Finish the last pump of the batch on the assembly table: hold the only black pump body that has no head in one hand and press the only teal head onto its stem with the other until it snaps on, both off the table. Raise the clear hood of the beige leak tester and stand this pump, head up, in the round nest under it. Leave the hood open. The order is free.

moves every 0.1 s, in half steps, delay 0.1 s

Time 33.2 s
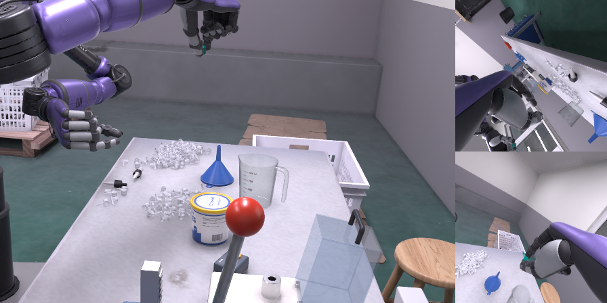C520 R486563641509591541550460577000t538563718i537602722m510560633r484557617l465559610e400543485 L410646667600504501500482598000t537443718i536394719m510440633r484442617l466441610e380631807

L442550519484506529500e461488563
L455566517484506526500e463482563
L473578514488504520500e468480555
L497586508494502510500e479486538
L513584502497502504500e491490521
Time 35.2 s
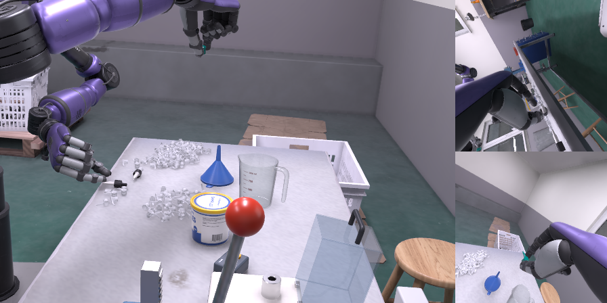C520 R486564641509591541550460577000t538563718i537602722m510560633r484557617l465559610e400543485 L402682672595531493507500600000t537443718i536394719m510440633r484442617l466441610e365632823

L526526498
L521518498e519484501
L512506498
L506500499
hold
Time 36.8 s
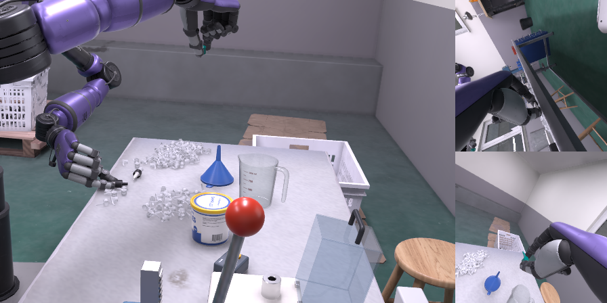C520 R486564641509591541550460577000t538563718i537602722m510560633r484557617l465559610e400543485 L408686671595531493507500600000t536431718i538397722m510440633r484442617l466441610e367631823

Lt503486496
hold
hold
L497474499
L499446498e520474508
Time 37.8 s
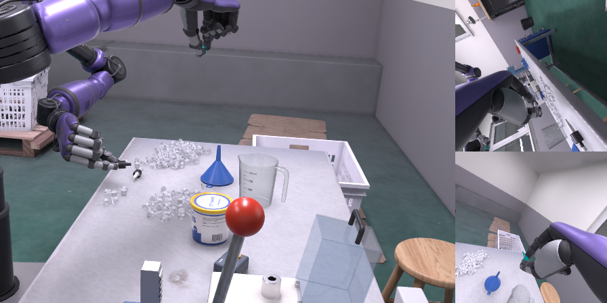C520 R486564641509591541550460577000t538563718i537602722m510560633r484557617l465559610e400543485 L412666670597523490510498599000t538430718i537396723m510440633r484442617l466441610e372623824

L555446489504510464500e522462511
L556452491504510464500e522462511
L556452491504510464500e523460508
L556452491504512464500e523458508
L558452490505512466500e524458508
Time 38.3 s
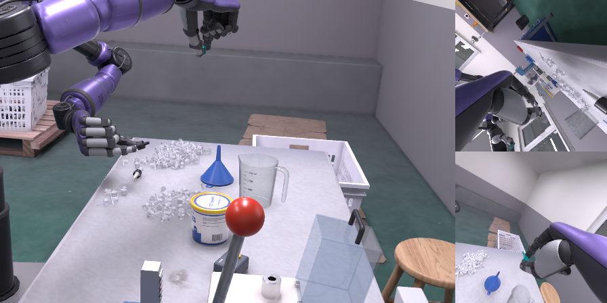C520 R486564641509591541551460577000t538563718i537602722m510560633r484557617l465559610e400543485 L428650667598491482517490598000t538430718i537396723m510440633r484442617l466441610e378615826

L559452492505512466500e526458502
L561450491505510466500e527458499
L561450491505510466500e529458496
L559450492505510466500e532458492
L561452491506510468500e535456488
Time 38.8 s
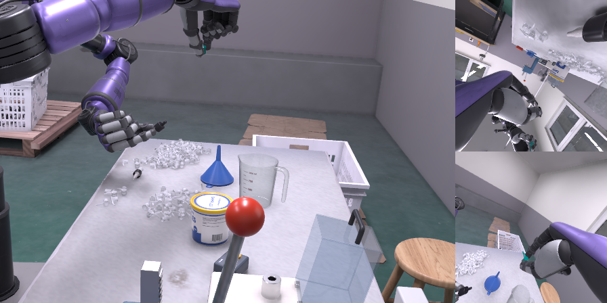C520 R486563641509591541550460577000t538563718i537602722m510560633r484557617l465559610e400543485 L444634664587460471522480595000t538430718i537396723m510440633r484442617l466441610e384605827

L562450490506510468500e536456483
L562448490505510466500e540454477
L561448491505508466500e541454471
L562448490506508468500
L564446489506508468500
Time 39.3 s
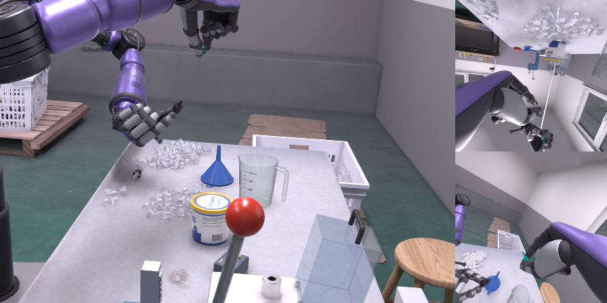C520 R486563641509591541550460577000t538563718i537602722m510560633r484557617l465559610e400543485 L460619661566435461524469592000t538430718i537396723m510440633r484442617l466441610e394592823

L564446489506508468500
L562444490506506468500
L561440488505504470500e545458444
L556436486504504473500e543458444
L538434482504502482500e531468456
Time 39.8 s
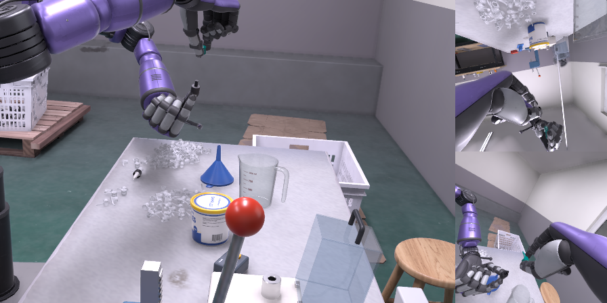C520 R486564641509591541551460577000t538563718i537602722m510560633r484557617l465559610e400543485 L476604657538420453521458588000t538430718i537396723m510440633r484442617l466441610e405579813

L517434482503500492500e518478475
L501446486
L495464491499496503500
L495484496
hold
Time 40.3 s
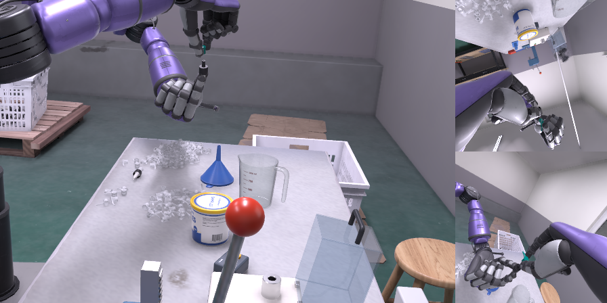C520 R486563641509591541550460577000t538563718i537602722m510560633r484557617l465559610e400543485 L481588653529418451518454587000t538430718i537396723m510440633r484442617l466441610e408570809

hold
hold
hold
L497498499500502500500
R498502501501500502500
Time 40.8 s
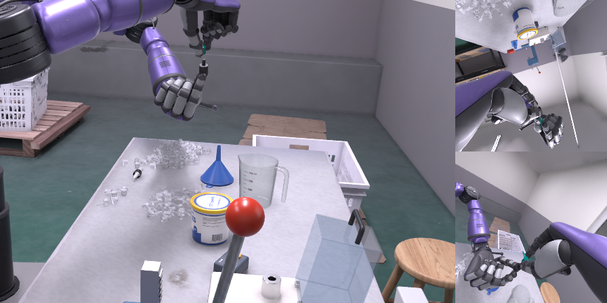C520 R486564641509591541550460577000t538563718i537602722m510560633r484557617l465559610e400543485 L481588653530418451518455587000t538430718i537396723m510440633r484442617l466441610e408570810

R501510502503498505500
R504516503505498509500 L496498500499500498500
R506522503505498509500
R503520505504498507500
R499516507e518510517
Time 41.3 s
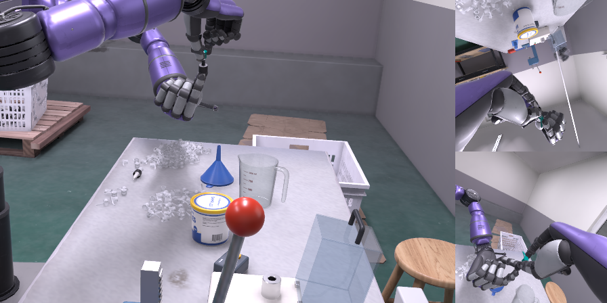C520 R487568642503590544551461576000t538563718i537602722m510560633r484557617l465559610e401546486 L481588653529418451519455587000t538430718i537396723m510440633r484442617l466441610e408570809

R497512506e515504515
R496506505e517510516
R496504502 Le507508487
hold
R498492501
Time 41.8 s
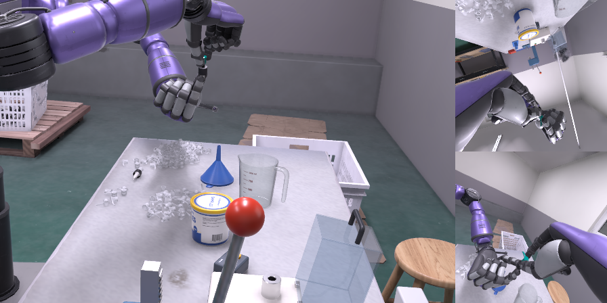C520 R487571643502590544552461576000t538563718i537602722m510560633r484557617l465559610e401546487 L480589653529418451519455587000t538429718i537396723m510440633r484442617l466441610e408570810

hold
hold
Rt505490499i500499500 L500498500
Rt508491498i500499500
Rt509491498i500501500
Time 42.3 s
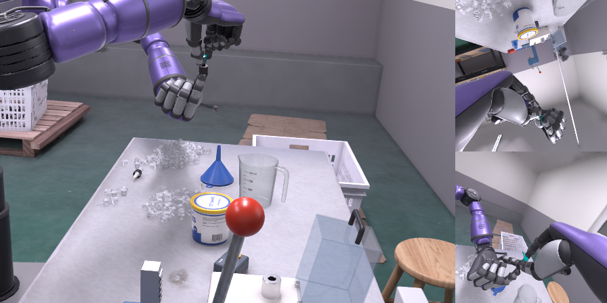C520 R487571643502590544552461576000t541559717i537601722m510560633r484557617l465559610e401546486 L481588653529417451519455587000t538429718i537396723m510440633r484442617l466441610e408570809

Rt501494500
Rt496498501
Rt494501502
Ri500499500
hold
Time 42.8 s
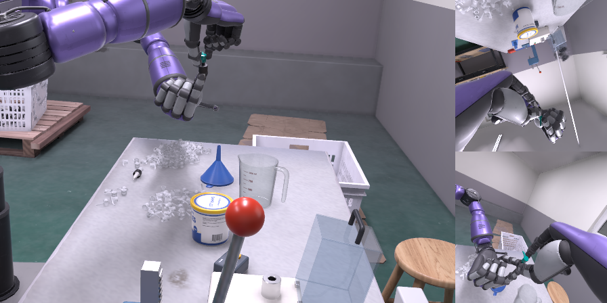C520 R487571643502590544552461576003t541553718i537603722m510560633r484557617l465559610e401546486 L481588653529417451518455587000t538429718i537396723m510440633r484442617l466441610e408570809

Rt499501500
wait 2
R497482495
R498466492498500501500
R503464501487498505500i500501500
R506476515474496511500t498500500i500506500
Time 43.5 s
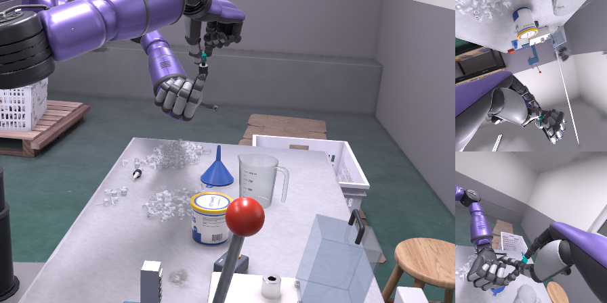C520 R487567642502590544552461576001t540554718i537602722m510560633r484557617l465559610e401545487 L481588653529417451518455587000t538429718i537396723m510440633r484442617l466441610e408570809

R510488527466494513500
R510494528464494512500t498500500i500506500
R507494526464496512500i500505500
R507496526464496512500t499500500
R508500528464496510500i500501499
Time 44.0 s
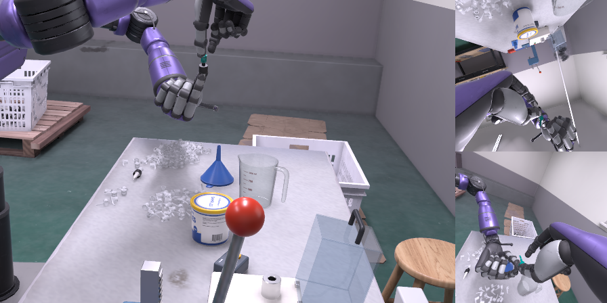C520 R489565645488598518551491585005t538554718i537610722m510560633r484557617l465559610e415530507 L480588653529417451518455587000t538429718i537396723m510440633r484442617l466441610e408570809

R508506528468496508500
R503512519481498503500i499498498
R497516508i499497498e516500535
R495520503i500498499
R496520505t499500500
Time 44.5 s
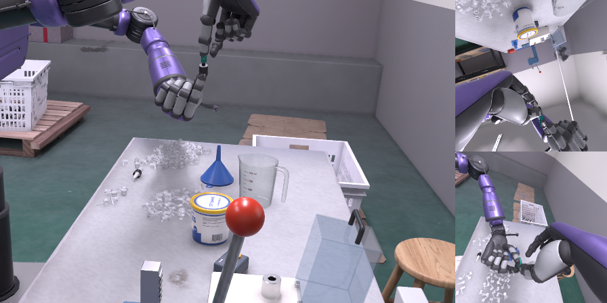C520 R491567649479598496548514587004t537554718i537609719m510560633r484557617l465559610e424521526 L481588653529418451519455587000t538429718i537396723m510440633r484442617l466441610e408570809

R497524508t498501500 L498494501500500500500t498500500
R497528508t500503500 Lt497501500
R496526505t502505500
R496522505t503508500 Lt500498498
Rt503511499 Lt502494498
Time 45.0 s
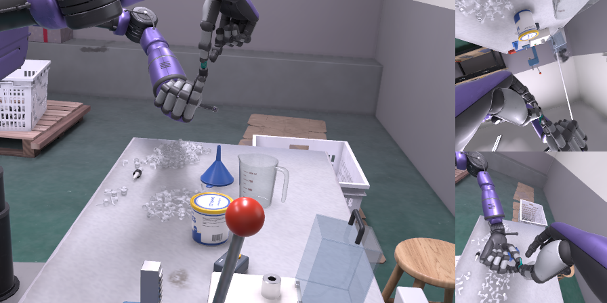C520 R491571650480598496548513586007t536551719i537608719m510560633r484557617l465559610e424522526 L481590653530418451519454587000t537432718i537399722m510440633r484442617l466441610e408570810

R494516506t503512498 Lt502492497
Rt503512497
hold
Rt503508496 L498480492
R494522506t502504497 Lt494497501
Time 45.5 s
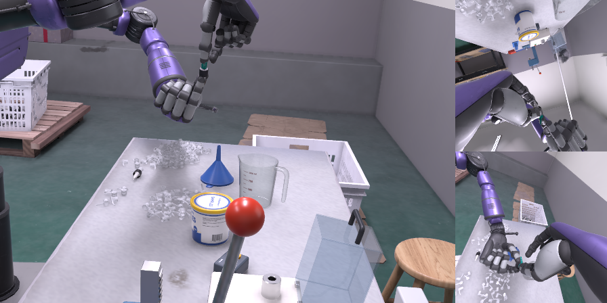C520 R491572650480598496548514586001t537557718i537608719m510560633r484557617l465559610e424523526 L481590654530418451519454587000t540431717i537398722m510440633r484442617l466441610e408570810

R495530507t502501498 Lt493496502
R495528507t502500500 Lt495495501
Rt502502501 Lt497494500
Rt503507501 Lt499494498
Rt503506502 Lt501497498
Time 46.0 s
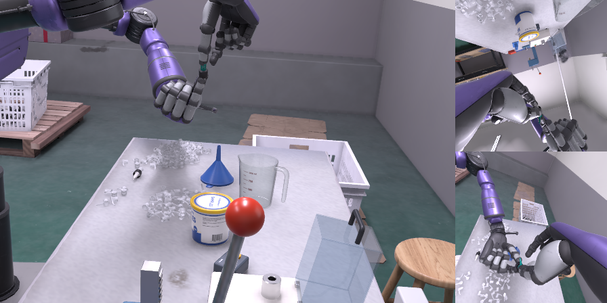C520 R491573651479598496548514587010t537548718i537608719m510560633r484557617l465559610e425524526 L481591654530418451519454587000t538430719i537397722m510440633r484442617l466441610e408571810

R495516503t503509501
R494508501t502515499
R494498497t502520496
R494484492t501514496
R496472488t501505497e504500507
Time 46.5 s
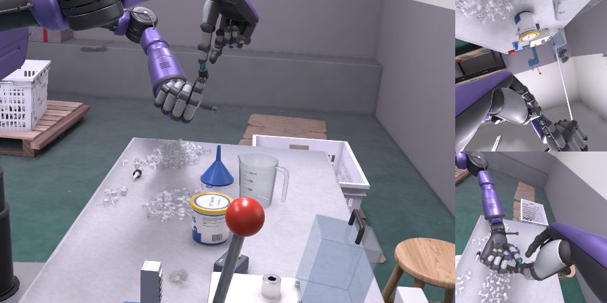C520 R491571650479598496548514587004t539554720i537608719m510560633r484557617l466559610e424523526 L481590654530418451519454587000t540430718i537397722m510440633r484442617l466441610e408570810

R495466487506502494500t500497497e497498495 Lt493497499
R491466482511502492500t501494498 Lt492496498
R486478473519504488500t499493499 Lt494494497
R486486469528506485500t497497501 Lt500491496
R480492467532506483500t497501502 Lt503488496
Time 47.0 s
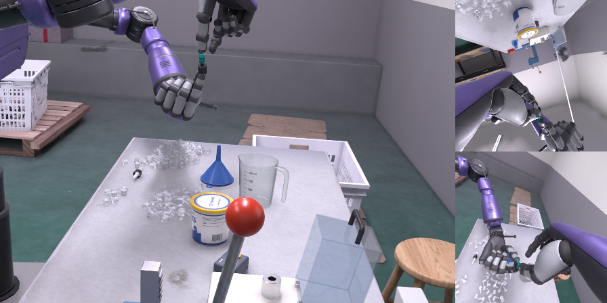C520 R490564646485599503550505586005t540553716i537608719m510560633r484557617l466559609e420522517 L480588653529418451519455587000t534432718i537398722m510440633r484442617l466441610e408569809

R480494467533504485500 Lt503486496
R482496475527504488500t499502501
R489498483519502492500
R494500492509500500500
hold
